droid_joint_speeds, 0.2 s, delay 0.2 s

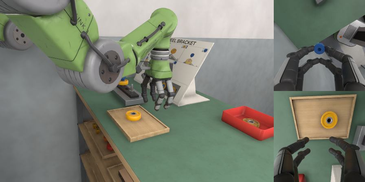R joints 6 -24 54 81 124 143 64, 426 -233 73, 0 0 -100, 60 80 0, 54, tips 19 -35 146, 18 35 146, -18 35 146, -18 -35 146. L joints 3 6 40 72 105 165 123, 532 217 135, 0 0 -100, -94 -35 0, 22, tips 18 19 146, 18 -19 147, -18 -6 142, -18 6 142. Torso joints 795. Base. Camera -149 -426 323, 86 40 -33, 44 -90 5

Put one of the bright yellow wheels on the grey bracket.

[-0.16, 0.19, -0.05, -0.14, 0.00, 0.00, 0.04, 0.57, 0.000, 0.000, 0.000, 0.000, 0.000, 0.000, 0.000, 0.000, 0.000, 0.000, 0.000, 0.000, 0.00, -0.01, 0.02, 0.00, -0.01, 0.01, -0.01, 0.95, 0.000, 0.000, 0.000, 0.000, 0.000, -0.005, 0.000, 0.000, 0.000, 0.000, 0.000, 0.000, 0.000, -0.023, -0.008, -0.09]
